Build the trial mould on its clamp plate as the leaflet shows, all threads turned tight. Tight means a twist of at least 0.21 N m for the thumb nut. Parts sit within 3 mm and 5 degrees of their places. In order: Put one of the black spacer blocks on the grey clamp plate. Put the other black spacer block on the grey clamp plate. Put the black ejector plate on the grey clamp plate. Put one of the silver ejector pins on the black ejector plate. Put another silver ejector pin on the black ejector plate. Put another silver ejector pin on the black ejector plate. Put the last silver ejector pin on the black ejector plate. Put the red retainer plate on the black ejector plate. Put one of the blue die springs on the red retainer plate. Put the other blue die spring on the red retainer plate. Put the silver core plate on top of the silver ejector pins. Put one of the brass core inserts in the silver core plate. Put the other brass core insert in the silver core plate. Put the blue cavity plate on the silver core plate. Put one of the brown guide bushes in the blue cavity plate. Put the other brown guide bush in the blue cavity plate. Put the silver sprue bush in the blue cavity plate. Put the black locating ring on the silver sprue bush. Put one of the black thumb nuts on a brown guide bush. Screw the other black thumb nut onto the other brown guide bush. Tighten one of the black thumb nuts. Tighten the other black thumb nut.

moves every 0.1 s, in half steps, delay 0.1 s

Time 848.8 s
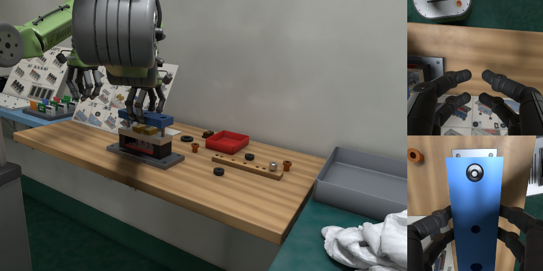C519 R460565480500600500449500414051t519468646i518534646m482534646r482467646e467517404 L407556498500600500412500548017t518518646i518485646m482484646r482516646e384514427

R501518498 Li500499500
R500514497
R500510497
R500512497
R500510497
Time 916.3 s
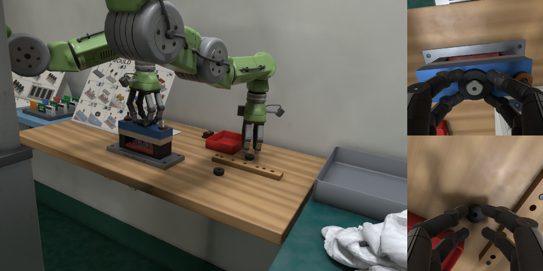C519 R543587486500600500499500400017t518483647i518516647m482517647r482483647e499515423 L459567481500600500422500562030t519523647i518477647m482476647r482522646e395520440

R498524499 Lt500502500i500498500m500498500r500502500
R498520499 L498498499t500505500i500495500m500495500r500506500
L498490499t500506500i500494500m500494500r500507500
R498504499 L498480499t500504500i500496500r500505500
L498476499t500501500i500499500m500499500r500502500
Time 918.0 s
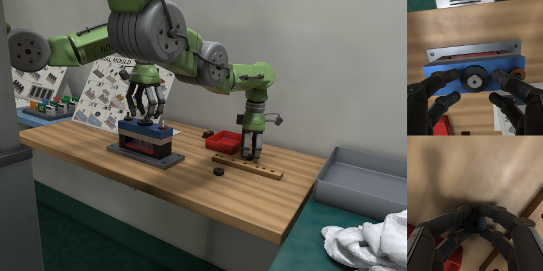C519 R543593486500600500499500400010t518488647i518514647m482513647r482487647e499517424 L459563481500600500422500562043t519529647i518471647m482471647r482529647e396518440

Ri500499500m500499500r500503500
R498500499t500504498i500494497m500494497r500505497
Rt500509496i500489495m500490495r500510495
Rt500510496i500488495m500488495r500511495
hold
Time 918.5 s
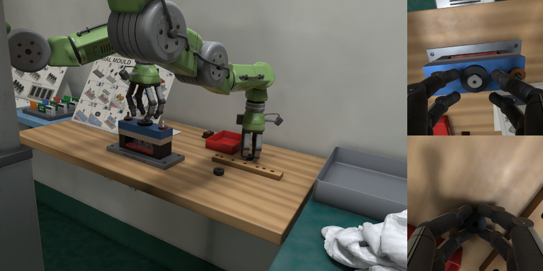C519 R543594485500600500499500400006t518489646i518512646m482511646r482490646e499517424 L459563481500600500422500562043t519529647i518471647m482471647r482529647e396518440

Rt500507497 L496496505500496500500
Ri500488495 L492488517500488500500
R498484499t500507497m500489495r500511495 L488480531500478500500
R498462499 L485474545500470500500
R494448501 L484476543500470500500
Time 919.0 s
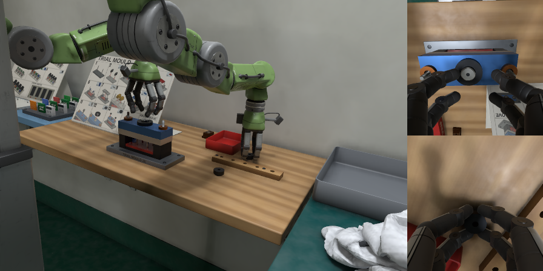C519 R543592485500600500499500400005t519490646i518511646m482510646r482490646e499517423 L458560485500600500415500553043t519529647i518471647m482471647r482529647e396516441

R486448499t499508497i500488495 L487484533502478501500
R477460500i500487494m500488495r500512495 L490492523502484501500
R473472499 L490494520501486498500
R459480501 L488496521501486498500
R438478502 L486498525500484500500
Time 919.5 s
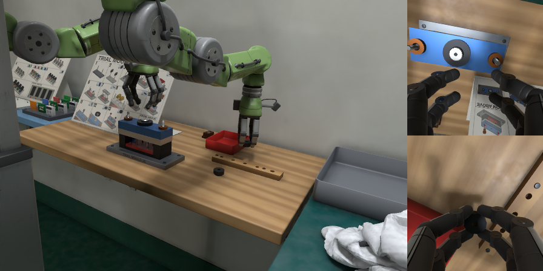C519 R539582486501600500499500400005t519490646i518511646m482510646r482490646e496515421 L455557493500600500407500537043t519529647i518471647m482471647r482529647e398513444

R416470503 L482498529500482500500
R401466503 L477498533500478500500
R392464502 L472498536502474501500
R389464502 L466498540502470501500
R391464503 L468498538501470498500
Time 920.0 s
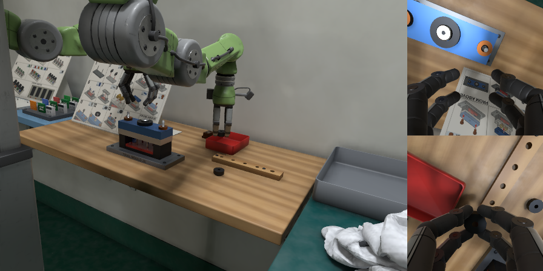C519 R516574487501600500499500400005t519490646i518511646m482510646r482490646e485516416 L450557502500600500402500518043t519529647i518471647m482471647r482529647e398512447

R392466505 L474498530501476498500
R391466503 L475498529502478501500
R391464503 L464498536502470501500
R391464503 L452498541500464500500e495500516
R391464503 L448496541500462500500e493500515
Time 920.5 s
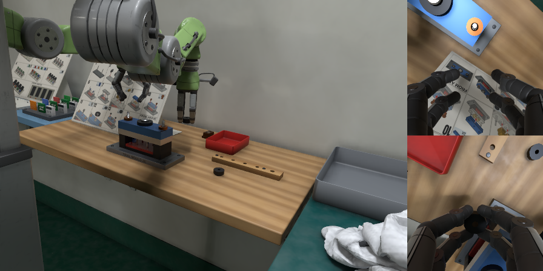C519 R488565488501600500498500400005t519490646i518511646m482510646r482490646e475515413 L442557511500600500400500493043t519529647i518471647m482471647r482529647e398511450

R391466503 L454498533502468501500e493500512
R391466503 L466498521502476501500e492500507
R392466502 L466498517503478500500
R394464503 L457496519501474498500
R402476502 L444498522500466500500
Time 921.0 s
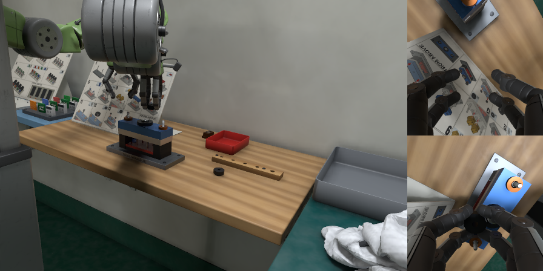C519 R460557489501600500498500400005t519490646i518511646m482510646r482490646e467512414 L431556519500600500405500468043t519529647i518471647m482471647r482529647e396511452

R415490502e483494512 L437498522499462502500e487508507
R439512500 L433498521502460501500
R468530498 L432498518502458501500
R491530498 L433496514502460501500
Rt499509496i501488495m501488495r501512495 L440498509500464500500
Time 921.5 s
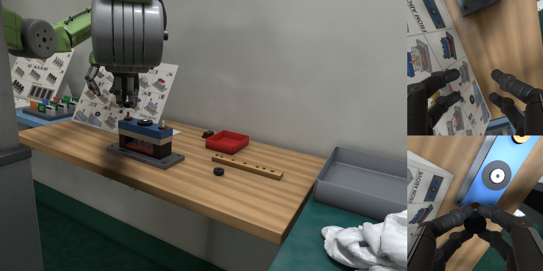C519 R444559490501600500498500400005t519490646i518511646m482510646r482490646e461512417 L414556525500600500422500437043t519529647i518471647m482471647r482529647e392512453

R502502497 L457498507500474500500
hold
L496498499
L500498497500500503500
hold
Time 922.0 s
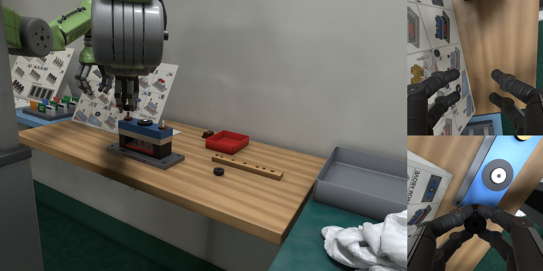C519 R444560490501600500498500400005t518490646i518511646m482510646r482490646e461513416 L407556527500600500432500426043t519529647i518471647m482471647r482529647e390511453

hold
hold
L502498497
R502500497 L504498498
L504498498
L502498497
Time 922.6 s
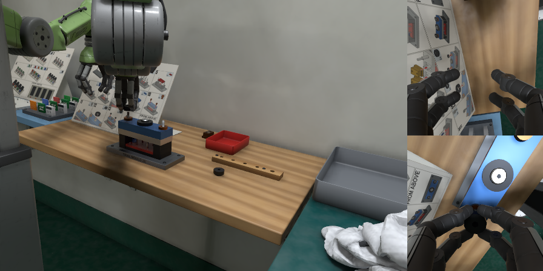C519 R444560490501600500499500400005t518490646i518511646m482510646r482490646e461513416 L407556527499600500432499426043t519529647i518471647m482471647r482529647e390511453

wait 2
R501502496 Lt500496500i500503500m500503500r500497500
R501504496 Lt500491500i500509500m500509500r500492500
R502508497 Lt500493500i500506500m500506500r500494500
R501506498 Lt500495498i500507498m500507498r500493498
R501508498 Lt499497500i500502500m500502500r500499500
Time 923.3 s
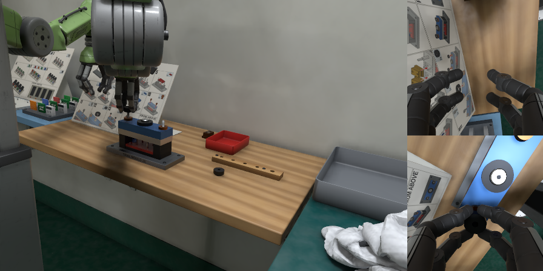C519 R444561490500600500499500400005t518490646i518511646m482510646r482490646e461514416 L407556527499600500432499426030t519522647i518477647m482477647r482524647e390511453

R500510497 Lt500495500i500505500m500505500r500496500
R501512496 Lt500497501i500503501m500503501
R501510496 Lt500497500i500504500m500504500r500496500
Lt500497499i500503499m500503499
R500502497 Lt500494498i500508498m500508498r500493498
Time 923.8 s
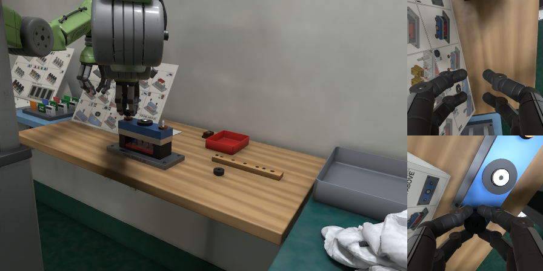C519 R444564490501600500499500400005t518490646i518511646m482510646r482490646e461515416 L407556527499600500432499426020t519518647i518482647m482482647r482519646e390511453

Ri501489496m501489496r501512495 Lt500501500i500501500m500501500r500499500
Ri501489496m501489496r501512495 Lt500502501i500499501m500499501r500500501
Rt500507497i501491497m501491497r501509496
R501500496t500502499i500497499m500497499r500503499
Rt500499500i500500499m500500499r500499500
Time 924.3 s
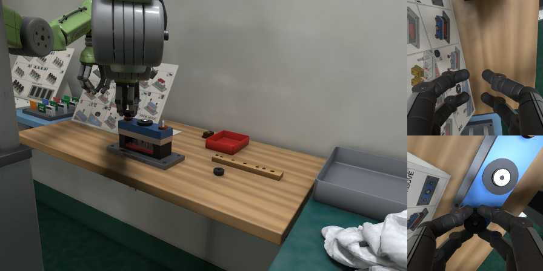C519 R444564490500600500499500400006t519489646i518511647m482511646r482489646e461515416 L407556527499600500432499426018t519517647i518483647m482483647r482517647e390511453

Rt500499500i500501500m500501500r500499500
Rt500498500i500502500m500502500r500498500
Rt500498500i500503500m500503500r500498500
R501496498t500496500i500505500m500505500r500496500
R501476498t499496500
R502456497i500502500m500502500
R515448491t500499500m500501500
R532456482
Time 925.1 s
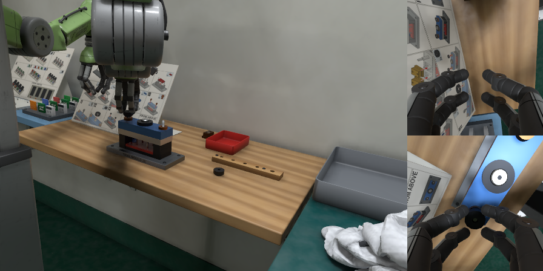C519 R444560490500600500499500400017t518484647i518517646m482516646r482484647e461513416 L407556527499600500432499426018t519517647i518483647m482483647r482517647e390511453

R560472468500490500500
R585488457500480500500m500501500
R598500450500474500500
R602508448500472500500e528508448 Le502498501
R603512446498472499500e524516453 Le500496500
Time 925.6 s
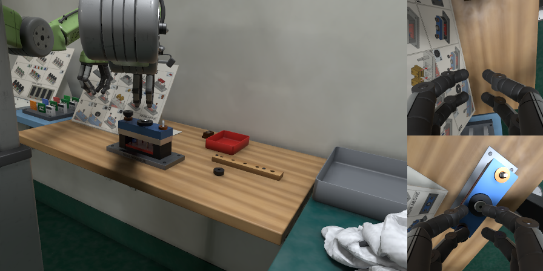C519 R460554482500600501510501400017t519484647i518517646m482517646r482484647e467511407 L407556527499600500432499426018t519517647i518483647m482483647r482517647e390511453

R602514448498472499500e519516456 Le500496500
R601522449498472499500
R598532450498472499500
R595544450500472497500
R591550455500472497500
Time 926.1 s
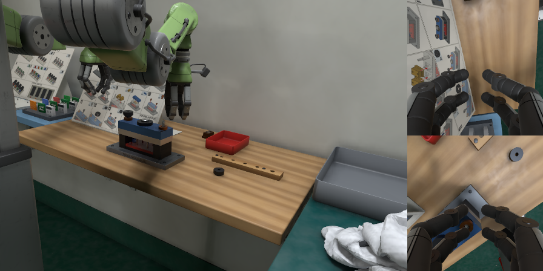C519 R486559469499600500534500406017t519484647i518517646m482517646r482484647e472514395 L407556527499600500433499426018t519517647i518483647m482483647r482517647e390510453

R589558455500472500500
R586560455500474500500
R583564456500476497500
R576564461500480497500
R553562471501488498500
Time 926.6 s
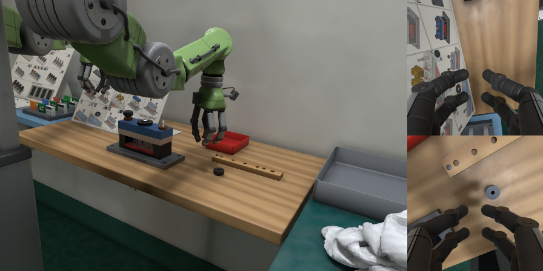C519 R509574458499600500555501417017t519484647i518517646m482517646r482484647e474518390 L407556526499600500432499426018t519517647i518483647m482483647r482517647e390510453

R532552482
R515532491t500499500
hold
hold
hold
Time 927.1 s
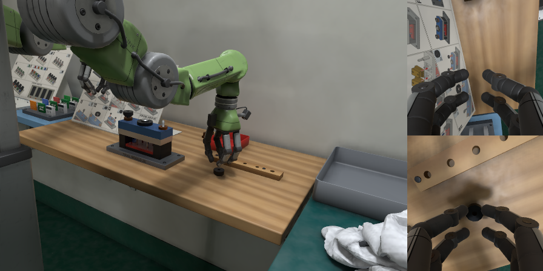C519 R517585454499600500560501420018t519483647i518517646m482517646r482484647e474522389 L407556526499600500432499426018t519517647i518483647m482483647r482517647e390510453

hold
hold
R498500499
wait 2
R500498500
hold
R498502499
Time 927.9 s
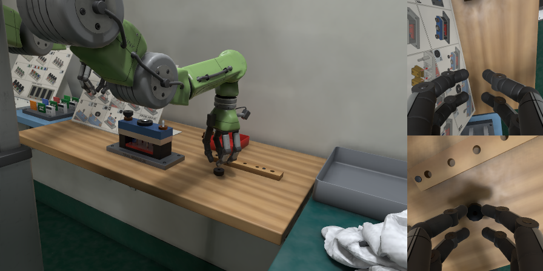C519 R517585454500600500559501420018t519483647i518517646m482517646r482484647e474522389 L407556526499600500432499426018t519517647i518483647m482483647r482517647e390510453

R500514497
R500524497
R498530499
R498528499
R498524499
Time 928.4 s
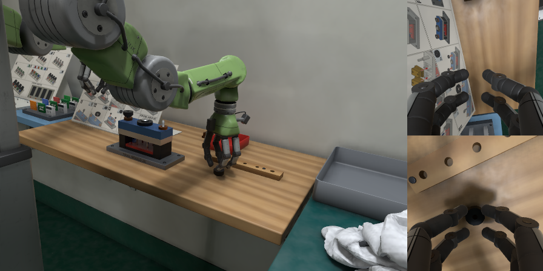C519 R517589454500600500559500420018t519483647i518517646m482517646r482484647e474524390 L407556526499600500432499426018t519517647i518483647m482483647r482517647e390510453

R500520497
R498514499
hold
hold
Ri500501500r500499500
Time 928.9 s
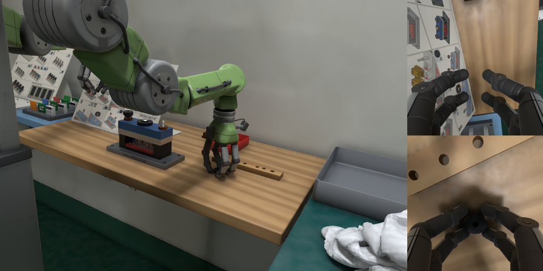C519 R517594454500600500559500420018t519483647i518517646m482517646r482484647e475525390 L407556526499600500432499426018t519517647i518483647m482483647r482517647e390510453

R500498497498500499500t500503500i500498500m500498500r500503500
Rt500505500i500496500m500496500r500505500
Rt500505500
Rt500505500i500496500m500496500r500505500
Rt500505500i500495500m500495500r500505500
Rt500503500i500501500r500501500
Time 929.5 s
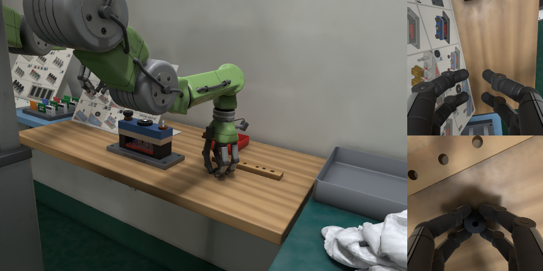C519 R517593454500600500559500420010t519488647i518513647m482514646r482488647e475525390 L407556527499600500432499426018t519517647i518483647m482483647r482517647e390510453

Rt500502499i500497499m500497499r500503499
Rt500505497i500491496m500493496r500509496
Rt500508496i500486494m500488494r500514494
Rt500509496i500486494r500514494
hold
